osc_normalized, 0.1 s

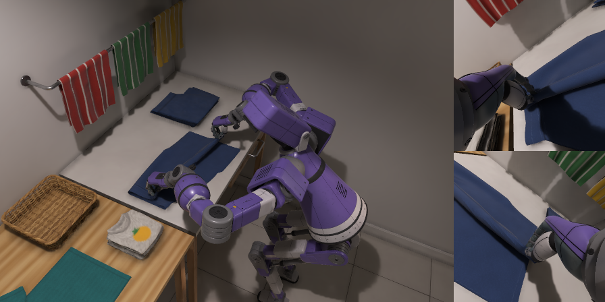R 481 -108 897, 4 0 -100, 100 -1 4, 0, tips 15 46 121, 17 60 125, 4 56 124, -12 53 122. L 573 280 866, 18 0 -98, -98 1 -18, 0, tips 16 -48 121, 26 -58 126, 4 -59 125, -13 -53 122. Base. Camera -40 1071 2032, 27 -67 -69, -91 -42 5

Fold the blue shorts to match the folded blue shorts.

[-0.027, 0.002, -0.047, -0.002, 0.007, 0.001, 1.00, 0.000, 0.000, 0.000, 0.000, 0.000, 0.000, 0.000, 0.000, 0.000, 0.000, 0.000, 0.000, -0.002, -0.001, -0.018, 0.000, 0.000, 0.000, 1.00, 0.000, 0.000, 0.000, 0.000, 0.000, 0.000, 0.000, 0.000, 0.000, 0.000, 0.000, 0.000, 0.000, 0.000, 0.000]
